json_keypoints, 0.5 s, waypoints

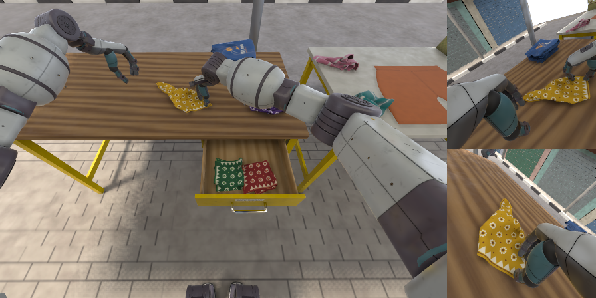R 888 98 821, -1 0 -100, 90 43 -1, 31, tips 22 32 153, 30 84 155, 6 84 155. L 891 410 957, -5 -15 -99, -93 36 0, 40, tips 21 -28 153, 30 -88 155, 6 -88 155. Base. Head 0 56. Camera 196 0 1407, 56 0 -83, 0 -100 0
{"right": {"points": [889.9, 97.9, 941.0, 865.2, 86.7, 821.3, 911.4, 108.9, 820.7], "thumb": [21.6, 32.1, 153.4], "index": [30.0, 83.6, 154.6], "middle": [5.8, 84.0, 154.5]}, "left": {"points": [897.1, 428.4, 1075.8, 862.6, 421.1, 957.2, 918.7, 399.4, 957.5], "thumb": [21.4, -27.7, 153.3], "index": [30.2, -88.1, 154.6], "middle": [5.8, -88.4, 154.6]}, "base": [0.0, 0.0, 0.000], "head": [0.001, 0.976]}

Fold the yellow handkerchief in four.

{"right": {"points": [887.9, 96.9, 935.1, 877.5, 92.6, 815.2, 895.5, 101.3, 815.0], "thumb": [23.8, 58.6, 145.5], "index": [29.4, 64.8, 149.7], "middle": [5.8, 74.3, 151.8]}, "left": {"points": [897.7, 428.5, 1075.3, 863.0, 421.2, 956.8, 919.3, 399.4, 957.0], "thumb": [21.6, -27.5, 153.3], "index": [30.1, -88.2, 154.6], "middle": [5.8, -87.8, 154.7]}, "base": [-0.1, 0.0, 0.000], "head": [0.001, 0.975]}
